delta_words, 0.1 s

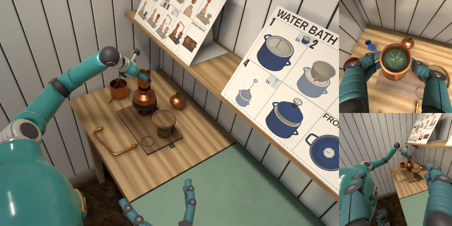R 1 551 294, -36 6 93, 93 10 35, 126, tips 0 -75 146, 12 74 147, -12 74 147. L -81 735 956, 46 74 48, 72 0 -69, 51, tips 0 35 145, 12 -33 146, -12 -33 147. Base. Camera 966, 3 71 71, 100 -5 0

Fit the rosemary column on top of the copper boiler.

Rt500500500i500500500m500500500 L right 1 down 10 tipaway 0 close 15t500483496i500513498m500513497 B500500500
